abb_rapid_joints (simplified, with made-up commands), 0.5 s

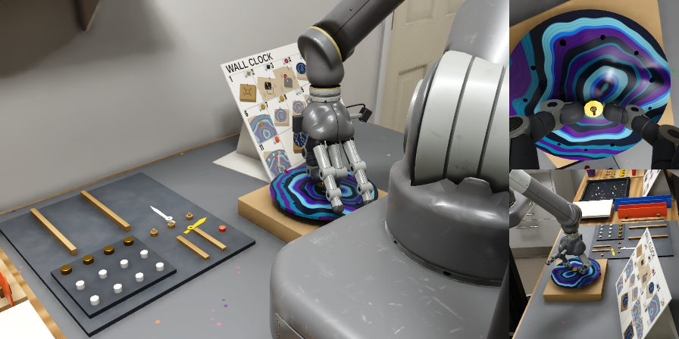R joints 68 50 47 110 -64 58 -168, 474 -250 74, -10 4 -99, -93 35 10, 21, tips 0 -24 157, 30 125 157, 0 21 160, -30 123 158. Torso joints 797. Base. Camera -107 379 529, 71 -55 -44, -62 -79 -1
MoveAbsJ [67.8,50.1,47.1,109.9,-64.4,58.5,-168.1], v10, fine, tool0;
g_MoveTo 21.4;
Set_thumb [0.0,-23.8,157.5];
Set_index [30.3,125.0,156.6];
Set_middle [0.0,20.9,160.1];
Set_ring [-30.3,123.4,158.3];
Set_torso [797.4];
Set_base [0.0,0.0,0.0];

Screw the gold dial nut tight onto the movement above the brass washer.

MoveAbsJ [75.0,58.3,58.6,110.2,-80.1,68.9,-172.6], v100, fine, tool0;
g_MoveTo 19.0;
Set_thumb [0.0,-21.2,157.5];
Set_index [30.3,125.1,156.7];
Set_middle [0.0,18.5,160.1];
Set_ring [-30.3,125.5,156.5];
